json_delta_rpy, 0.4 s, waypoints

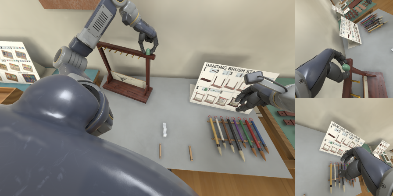R 443 -159 340, -1 0 -100, 100 0 -1, 28, tips 15 25 125, 24 68 126, 6 68 126, -10 40 66, -22 39 60. L 505 309 371, -1 0 -100, -66 75 0, 26, tips 15 -25 124, 24 -66 125, 6 -66 125, -9 -41 58, -22 -40 53. Base. Head 34 57. Camera 92 39 675, 45 30 -84, 55 -83 0

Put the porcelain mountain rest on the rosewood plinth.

{"right": {"position": {"x": -0.7, "y": -0.6, "z": 0.4}, "rotation": {"roll": 0.1, "pitch": 0.0, "yaw": 0.0}, "thumb": {"thumb_x": 0.1, "thumb_y": -0.1, "thumb_z": 0.0}, "index": {"index_x": -0.1, "index_y": -0.2, "index_z": 0.1}, "middle": {"middle_x": 0.0, "middle_y": 0.1, "middle_z": 0.0}, "ring": {"ring_x": -0.1, "ring_y": 0.0, "ring_z": -0.1}, "little": {"little_x": 0.3, "little_y": 0.0, "little_z": 0.0}}, "left": {"position": {"x": -0.4, "y": -0.4, "z": 0.4}, "rotation": {"roll": 0.2, "pitch": -0.2, "yaw": 49.1}, "grip": 0.30, "thumb": {"thumb_x": -0.3, "thumb_y": 0.5, "thumb_z": 0.0}, "index": {"index_x": 0.0, "index_y": -2.0, "index_z": 0.0}, "middle": {"middle_x": 0.0, "middle_y": -1.5, "middle_z": -0.1}, "ring": {"ring_x": -1.0, "ring_y": 0.1, "ring_z": 3.6}, "little": {"little_x": 0.1, "little_y": 0.5, "little_z": 3.1}}}
